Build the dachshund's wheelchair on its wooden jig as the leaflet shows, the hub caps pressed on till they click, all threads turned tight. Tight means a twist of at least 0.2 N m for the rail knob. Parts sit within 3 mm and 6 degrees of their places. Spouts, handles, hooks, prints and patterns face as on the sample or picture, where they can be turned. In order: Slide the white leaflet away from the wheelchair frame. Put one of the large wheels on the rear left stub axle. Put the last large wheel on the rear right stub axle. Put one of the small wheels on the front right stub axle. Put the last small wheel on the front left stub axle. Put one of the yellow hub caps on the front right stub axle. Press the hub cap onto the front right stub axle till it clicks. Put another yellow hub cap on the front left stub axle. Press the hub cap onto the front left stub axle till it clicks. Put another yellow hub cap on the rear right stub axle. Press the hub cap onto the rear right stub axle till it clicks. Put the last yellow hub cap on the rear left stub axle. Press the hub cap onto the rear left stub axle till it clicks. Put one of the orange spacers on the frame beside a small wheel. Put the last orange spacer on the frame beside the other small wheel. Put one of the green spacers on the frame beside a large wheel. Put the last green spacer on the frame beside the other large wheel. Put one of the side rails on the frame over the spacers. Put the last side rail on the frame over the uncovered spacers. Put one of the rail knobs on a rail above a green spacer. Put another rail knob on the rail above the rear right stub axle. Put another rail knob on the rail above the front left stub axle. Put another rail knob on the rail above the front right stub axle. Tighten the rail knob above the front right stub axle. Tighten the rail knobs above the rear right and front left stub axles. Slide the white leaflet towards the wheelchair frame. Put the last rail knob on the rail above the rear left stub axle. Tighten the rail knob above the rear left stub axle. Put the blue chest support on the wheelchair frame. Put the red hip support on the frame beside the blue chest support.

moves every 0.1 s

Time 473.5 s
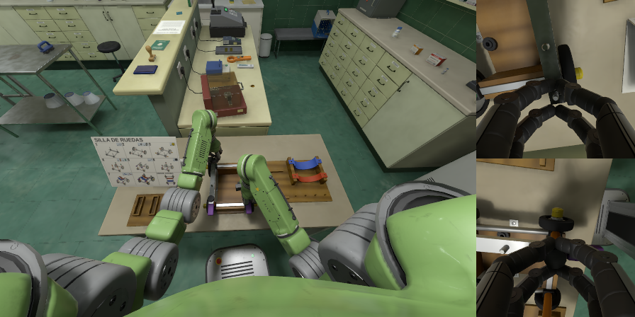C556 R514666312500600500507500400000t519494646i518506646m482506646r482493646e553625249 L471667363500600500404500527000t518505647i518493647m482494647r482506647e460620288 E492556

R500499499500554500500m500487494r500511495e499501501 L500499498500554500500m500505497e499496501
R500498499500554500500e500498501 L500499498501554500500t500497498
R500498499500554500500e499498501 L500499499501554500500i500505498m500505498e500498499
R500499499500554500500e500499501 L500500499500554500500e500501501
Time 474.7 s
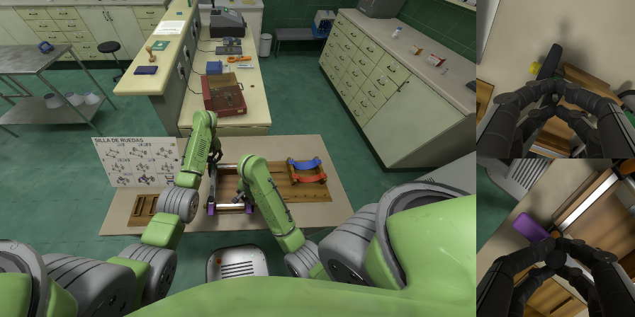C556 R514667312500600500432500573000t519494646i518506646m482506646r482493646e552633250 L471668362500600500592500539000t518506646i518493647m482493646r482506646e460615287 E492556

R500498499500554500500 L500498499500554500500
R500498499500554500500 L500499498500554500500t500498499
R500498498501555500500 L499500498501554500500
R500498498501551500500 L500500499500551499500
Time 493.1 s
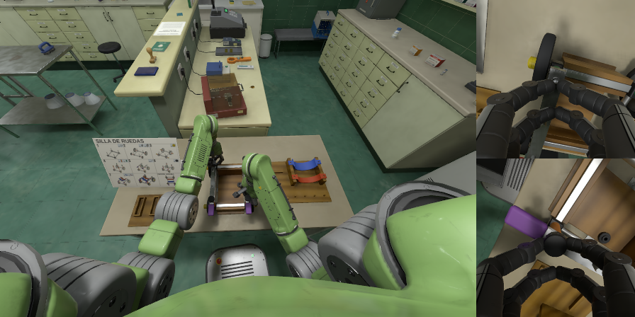C556 R518669314500600500442500581020t519482645i518518646m482505640r482495640e552630249 L473669358500600500596500527000t518508644i518492643m482494643r482505643e460616282 E492556

R501498497500511500500 L498499498500511500500m500514494
R501498497500516500500 L498502498500517500500t500495498i500509497m500508497r500491497
R501498497500518500500 L498503498500519500500i500509496m500509496r500491496
R501498497500519500500 L497503498499519500500t500499500i500506498m500506498r500493498
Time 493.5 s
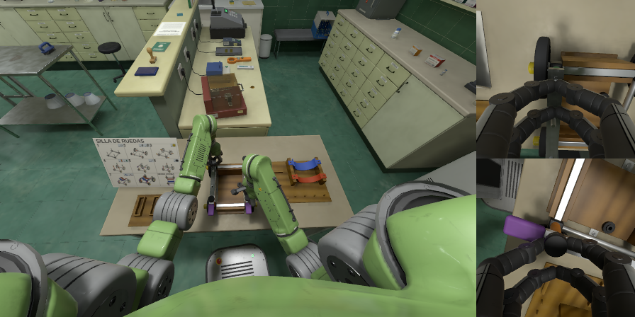C556 R518669314500600500463500593019t518483645i518518646m482505641r482495641e552631249 L472668359500600501600500503000t519505643i518494643m482494643r482506644e460615282 E492556

R501498497500519501500 L497503498499519500500t500503502i500500501m500500501r500499500
R501498497500518501500 L498503498499519500500
R501498497500519500500 L497503498499519500500r500499500
R500498496500519500500 L497503499499518500500i500499501m500500501r500501500
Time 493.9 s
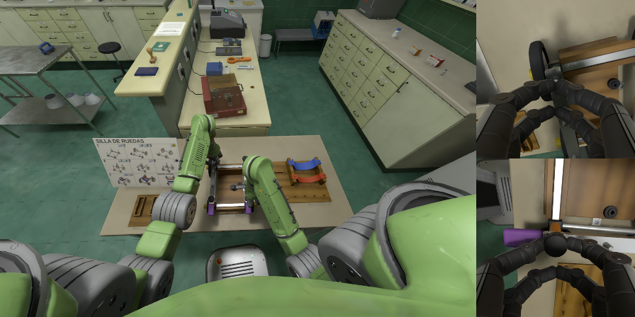C556 R518669313500600501490499600019t518483645i518518646m482505641r482495641e553633249 L470668359500600501597500475000t519507644i518493644m482493645r482507644e460614282 E492556

R500498496500519500500 L497503499499518500500t500502501i500498501m500499500
R500498497500519500500 L497502499499519500500i500497502m500498501r500502501
R500498497500518501500 L497502499500519500500t500502501r500502501
R500498497500514501500 L498502499500515500500i500498501m500498501r500502501
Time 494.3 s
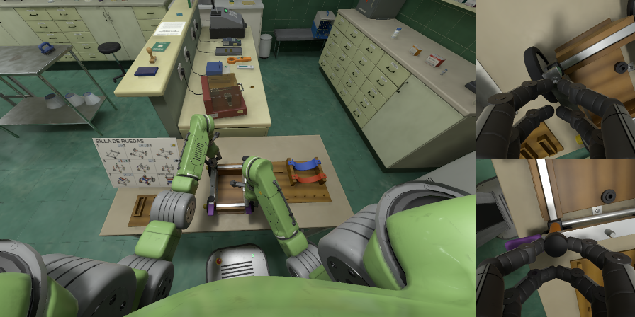C556 R518669311500600500517500599019t517483645i518518646m482505641r482495641e553634248 L469669359500600500587500450004t519510645i518489646m482491646r482509645e459612282 E492556

R500498498500507500500 Lt500501501r500502501
hold
Lm500499500
L500499499
hold
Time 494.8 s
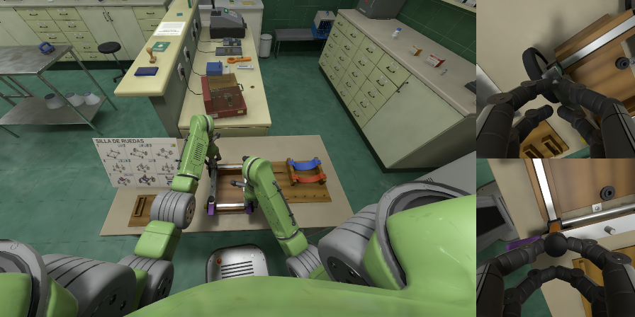C556 R518669311500600500519500598019t517483645i518518646m482505641r482495641e553634248 L469669359500600500585500447006t519511646i518489646m482490646r482510646e459612282 E492556

hold
R501497499
hold
R500497499
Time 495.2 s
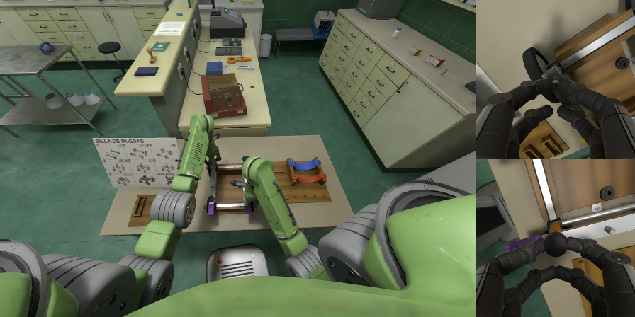C556 R518669311500600500519500598019t517483645i518518646m482505641r482495641e553634248 L469669359500600500585500447006t519511646i518489646m482489646r482510646e459612282 E492556

Rt501532482i499453468
Ri499454469
Rt501525488i499462479m500476485r500523485
Rt500509497i500486495m500491496r500509496 Lt500504500i500497500m500496500r500504500
Rt500499500i500500501m500500501r500500501 Lt500510501i500490501m500489501r500511501
Rt500499500i500501500m500501500r500499500 Lt500514501i500486501m500485501r500515501
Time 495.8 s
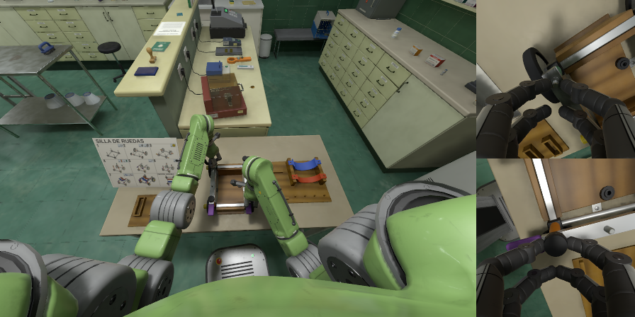C556 R518669311500600500520500598023t517481646i518520647m482506642r482494642e553634248 L469669359500600500585500447013t519515647i518486646m482486646r482514646e459612282 E492556

Rt500499499i500501499m500501499r500499499 Lt500512500
Rt500500499i500501499m500501499r500499499 Li500493500m500493500
Rt500496499i500505499m500508501r500492501
Rt501493500i500506499m500514503r500486503
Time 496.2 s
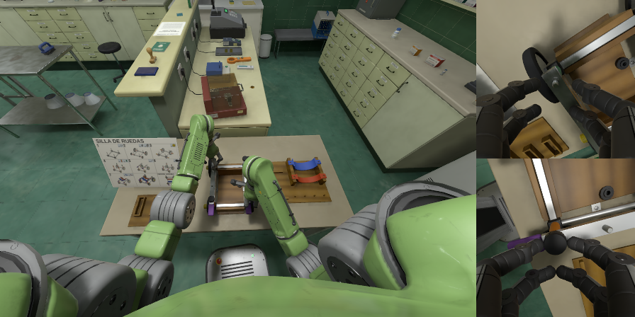C556 R518668311500600500520500598028t517478646i518522646m482509642r482491642e553634248 L469669359500600500585500447036t519526647i518474647m482474647r482525647e459612282 E492556

Rt501494501i500504500m500515504r500486504
Rt501498501m500511503r500489503
Rm500507502r500493502
hold
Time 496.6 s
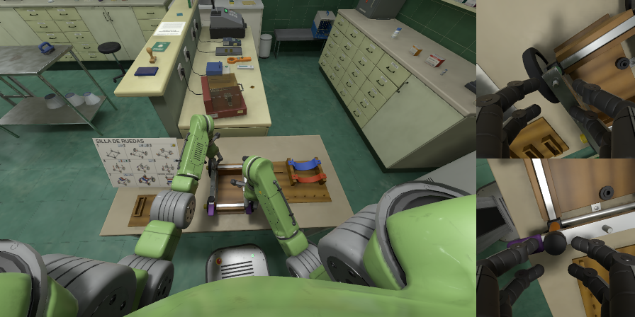C556 R518668311500600500520500598037t518473646i518527646m482524646r482477646e553634248 L469669359500600500585500447037t519527647i518474647m482474647r482526647e459612282 E492556

hold
hold
hold
R500501499
hold
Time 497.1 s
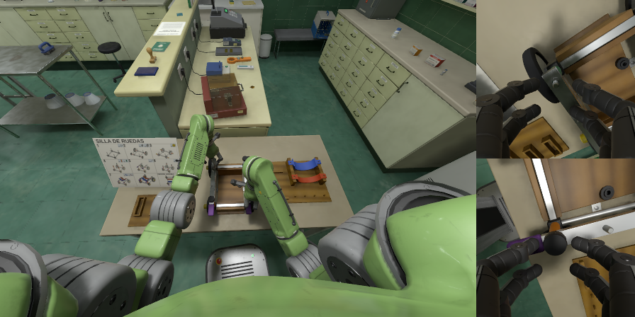C556 R518669311500600500520500598037t518473646i518527646m482525646r482475646e553634248 L469669359500600500585500447037t519527647i518474647m482474647r482526647e459612282 E492556

hold
hold
R500499499500497500500t500501500i500499500m500499500 L500499498500496500500t500498499i500503499m500504499r500496499
R500499500500490500500t500508498i500489497m500489497r500510497 L501499498500490500500t500492498i500512497m500512497r500488497
R500500501500485500500t500502500i500499500m500499500r500501500 L502499498500485500500t500497500i500504499m500504499r500495499
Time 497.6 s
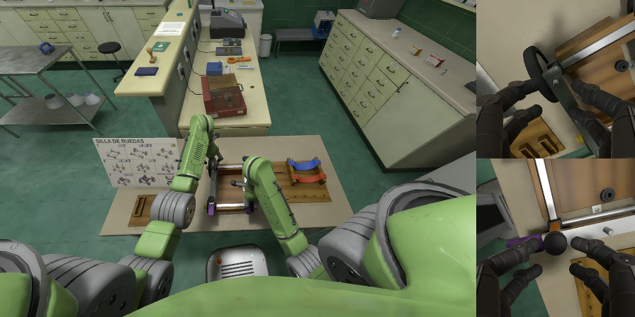C556 R518669311500600500513500599032t518476646i518524646m482523646r482476645e553634248 L469669358500600500589500454031t519524646i518477646m482478646r482522646e459613282 E492556

R500500502500483500500t500507498i500490498m500491498r500510498 L503499498500483500500t500492498i500511497m500511497r500489497
R500499502500483500500t500498501i500503502m500505502r500496502 L503499498500483500500t500503501i500495501m500495501r500506501
R500499501500483500500i500503501 L502499498500483500500i500494502m500494502
R500499501501483500500t500496501i500504501 L502499498500483500500
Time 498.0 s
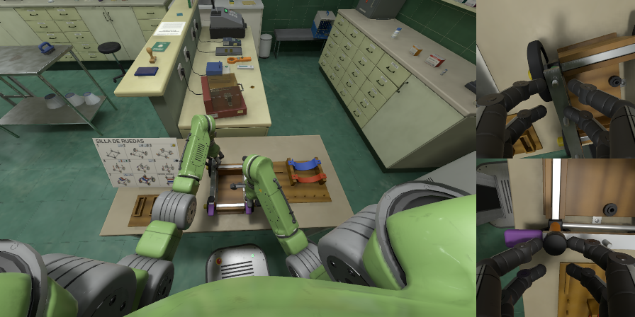C556 R518669313500600500487500599029t518477646i518523646m482522646r482478646e552632249 L471669358500600500598500478028t519523646i518479646m482479646r482520646e459614282 E492556

R499499501500483500500t500498501 L502499498500484500500
R499499501500483500500 L502499499500484500500
R499500501500484500500 L503499499500483500500
R499500502500484500500 L503500499500483500500
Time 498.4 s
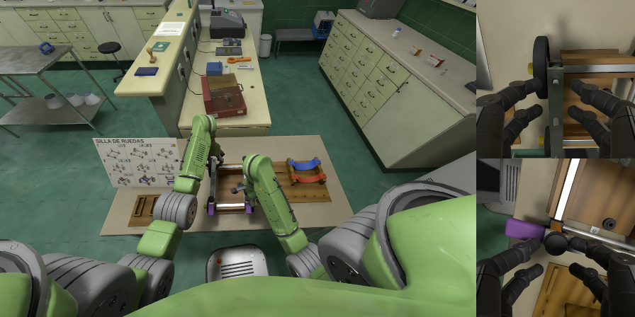C556 R518669314500600500463500593033t518475647i518525647m482524647r482476647e552631249 L472669358500600500600500504032t519524646i518476647m482476647r482524646e460615282 E492556

R499499502500483500500 L503500499500484500500
R499499501500483500500 L502499499500484500500
R499499501501484500500 L502499499500483500500
R499500500501487500500 L502499499501487500500
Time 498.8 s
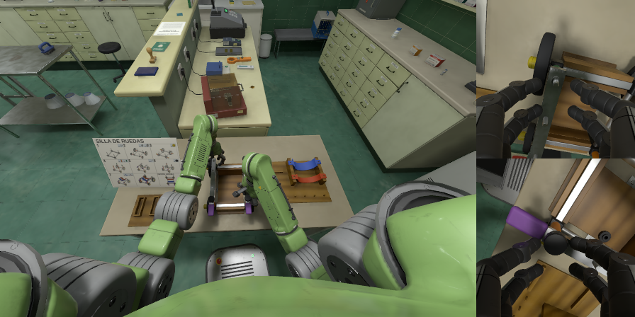C556 R518669315500600500440500580033t518475647i518525647m482524647r482476647e552630250 L473669358500600499596500529032t519524646i518476647m482476647r482524646e460616283 E492556

Re501485498 L501500499501494500500
hold
hold
Rt500504500i500497500m500497500r500503500 Lt500498500i500503500m500503500r500498500
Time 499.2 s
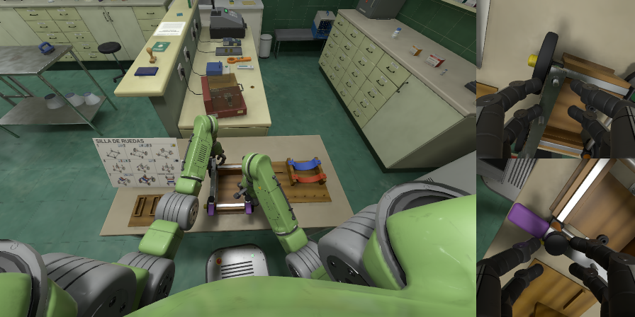C556 R517669315500600500436500577033t518475647i518525647m482524647r482476647e552630250 L473669358500600500594500534032t519524646i518476647m482476647r482524646e460616282 E492556

Rt500510500i500492500m500491500r500508500 Lt500492500i500509500m500509500r500492500
Rt500504500i500497500m500497500r500503500 Lt500496500i500503499m500503499r500497500
Rt500510496i500485495m500485495r500514495 Lt500491497i500514495m500515495r500486496
Rt500522489i500468484m500470485r500530485 Lt500498500i500502500m500503500r500499500
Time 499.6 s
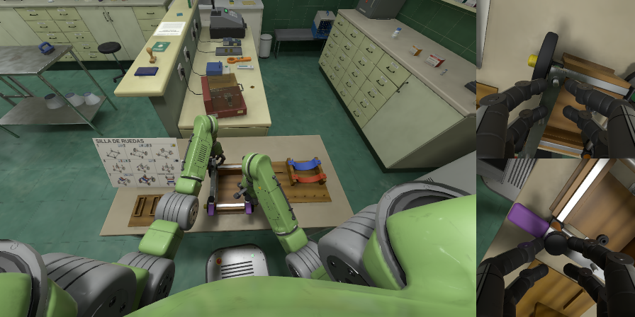C556 R517669315500600500436500577023t518481647i518521646m482513644r482487644e552630250 L473669358500600500594500534014t519516645i518486644m482486645r482514645e460616282 E492556

Rt500533481i500454471m500458473r500542473 Lt500497501i500502501m500503501r500497501
Rt500533481i500454470r500532478 Li500500502m500500502r500499502
Rt500534480i500453469m500469478r500531478 Lt500499500i500502500m500502500r500498500
Rt500533481r500531479e500484499 Lt500485493i500522490m500522490r500478490
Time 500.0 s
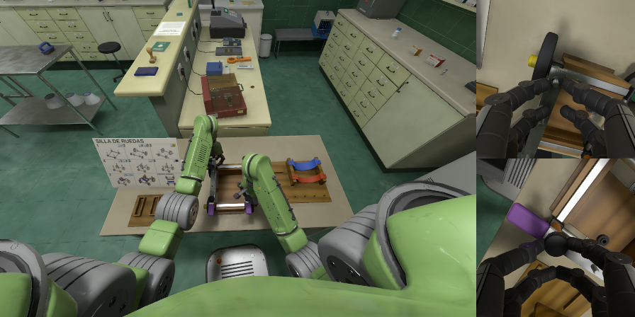C556 R517669315500600500436500577019t518483646i518519646m482505641r482495640e552630249 L473669358500600500594500534011t519514646i518487646m482488646r482513646e460616282 E492556

Re500484499 Lt500498500i500501500m500500501r500499500
R499498499500501500500 L500499499500501500500t500494498i500509497m500509497r500491497
R500498498500508500500 L499499499500508500500t500491496i500514493m500512494r500488494
R501498497500515501500 L498500498500515500500t500493497i500512495m500510495r500490496
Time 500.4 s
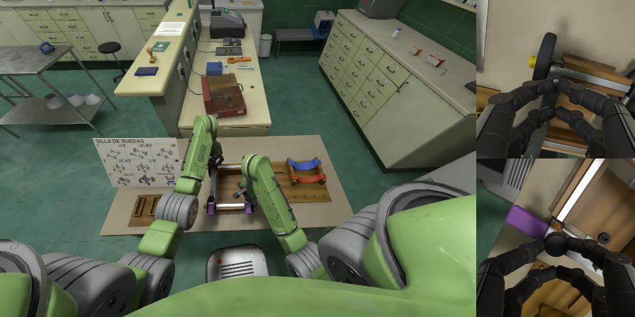C556 R518669314500600501443500582019t518483646i518519646m482505641r482496641e552631249 L473669358500600500597500526001t519509644i518492644m482495644r482506644e460616282 E492556

R502498497500518501500 L497500498500518500500t500495499i500508497m500506497r500494498
R502498497500518500500 L497500499500518500500t500498500i500505499m500503499r500497500
R501498497500519500500 L497500499500518500500t500499500i500503500m500501500r500499500
R501498497500519500500 L498500499500518500500i500502500m500500501r500500501
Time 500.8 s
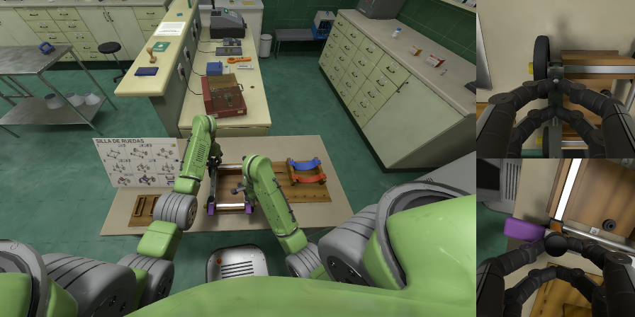C556 R518669313500600500467500594020t517483646i518519646m482505641r482496641e552632249 L471669358500600500600500499003t519510646i518491645m482494645r482507645e460615282 E492556

R501498497500519501500 L498500499500519500500t499500500i500501500m500499500r500501500
R501498497500519501500 L497500499500519500500t500501500i500500499m500499500r500502500
R501498496500520500500 L497500500500518500500i500500499m500498500r500502500
R501498496500520500500 L498500500500518500500i500500501m500498501r500502501
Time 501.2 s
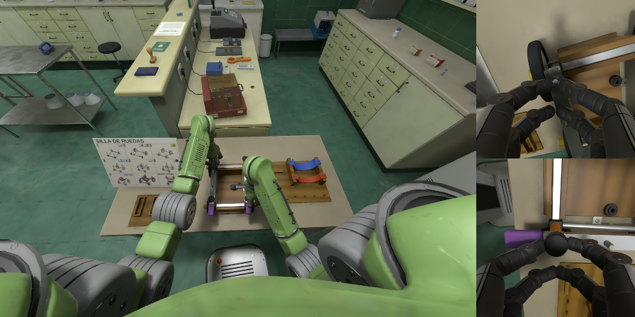C556 R518669312500600500494500600020t516483646i518519646m482505641r482496641e553634248 L470669358500600500596500471006t519511646i518489645m482492645r482509645e459614282 E492556

R500498496500519500500 L498499500500518500500i500500501
R500497496500518500500 L498499500500517500500t500501501
R500498497500512501500 L499499499500510500500
Rt503533481i499453468 L500499499500503500500t500502501i500499500m500496501r500503501
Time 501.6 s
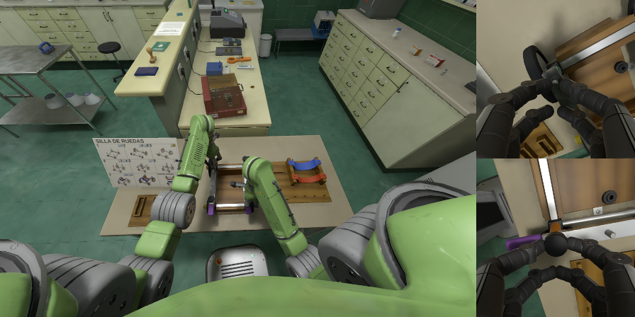C556 R518669311500600500513500599020t516483646i518519646m482505641r482496641e553634248 L470669358500600500588500453008t519512646i518488646m482491646r482510646e459613282 E492556

Ri498453469 L500499499
R501498499500502500500i498453469 Li500498500
Ri498453468 Li500499500m500499500
Ri498453468
R500499499500500500500t501523489i498466483m500478487r500521487 Lt500504500i500497500m500496500r500504500
